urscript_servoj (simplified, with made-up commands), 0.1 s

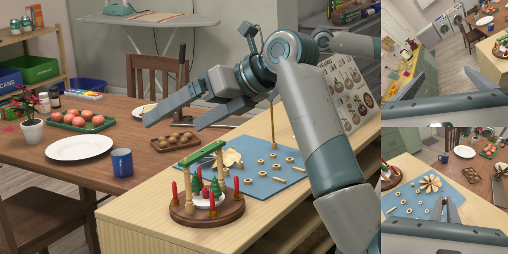R joints 40 67 -32 101 -106 60 3, 693 -452 200, 63 27 -72, 37 -93 -3, 14. L joints -9 74 64 129 -98 91 0, 460 553 491, 86 1 -52, -21 -91 -36, 128. Torso joints 747. Base. Camera -105 1473 876, 47 -81 -35, -88 -47 -9
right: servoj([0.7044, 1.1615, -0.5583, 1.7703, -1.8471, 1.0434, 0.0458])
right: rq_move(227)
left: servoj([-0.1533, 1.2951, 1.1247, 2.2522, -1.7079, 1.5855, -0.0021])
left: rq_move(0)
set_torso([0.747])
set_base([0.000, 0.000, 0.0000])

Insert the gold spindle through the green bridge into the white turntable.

right: servoj([0.7805, 1.1297, -0.5618, 1.8043, -1.8319, 1.1202, 0.0534])
right: rq_move(255)
set_base([0.000, 0.000, 0.0005])
